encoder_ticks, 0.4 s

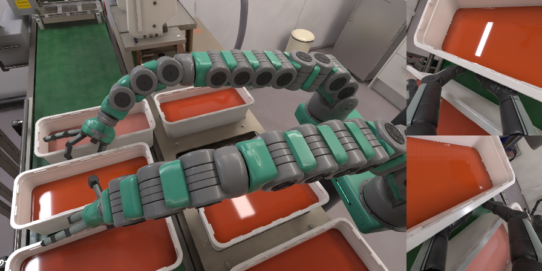R joints -3 27 -2 2 28 17 1, 1017 -12 936, 63 42 -66, 77 -23 59, 56, tips 0 -11 146, 12 21 146, -12 104 128. L joints -19 23 15 5 11 19 13, 966 167 934, 57 -23 -79, -76 -52 -40, 55, tips 0 10 147, 12 -21 146, -12 -103 128. Camera 752 430 1558, -15 -62 -77, -99 16 7
2019,2351,2030,2066,2365,2244,2061,56,0,-11,146,12,21,146,-12,104,128,1828,2307,2214,2105,2176,2264,2196,55,0,10,147,12,-21,146,-12,-103,128

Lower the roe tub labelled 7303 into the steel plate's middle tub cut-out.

2023,2347,2031,2070,2369,2244,2055,55,0,-10,145,12,20,146,-12,104,128,1829,2301,2216,2110,2168,2262,2194,55,0,11,146,12,-19,146,-12,-104,128
